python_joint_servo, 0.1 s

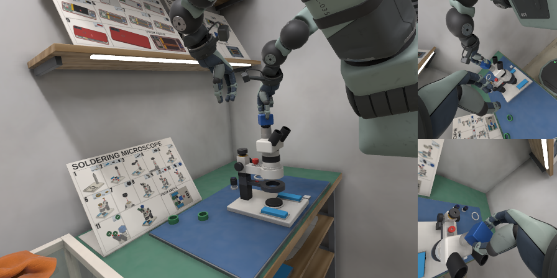R joints 156 -13 61 106 72 -37 57, 407 -23 342, 1 -1 -100, 66 -76 1, 38, tips 13 14 105, 20 64 105, 5 65 105, -9 36 47. L joints 170 45 25 110 23 -61 -89, 396 200 414, 0 -1 -100, -8 100 -1, 30, tips 12 -18 105, 20 -60 105, 5 -61 105, -9 -34 55. Torso joints 782. Base. Camera 41 677 420, 65 -74 -18, -76 -65 -11
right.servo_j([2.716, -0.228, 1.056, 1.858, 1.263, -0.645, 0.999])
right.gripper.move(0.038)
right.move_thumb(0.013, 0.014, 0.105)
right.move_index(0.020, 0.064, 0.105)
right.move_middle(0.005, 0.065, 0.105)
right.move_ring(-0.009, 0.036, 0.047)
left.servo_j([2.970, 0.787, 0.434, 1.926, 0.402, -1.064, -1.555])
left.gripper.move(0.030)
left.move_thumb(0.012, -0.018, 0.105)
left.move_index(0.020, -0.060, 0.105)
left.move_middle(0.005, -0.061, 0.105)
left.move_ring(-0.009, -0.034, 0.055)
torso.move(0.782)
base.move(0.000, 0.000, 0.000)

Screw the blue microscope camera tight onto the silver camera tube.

right.servo_j([2.720, -0.216, 1.061, 1.875, 1.255, -0.627, 1.001])
right.gripper.move(0.039)
right.move_thumb(0.012, 0.014, 0.105)
right.move_index(0.020, 0.065, 0.105)
right.move_ring(-0.009, 0.035, 0.048)
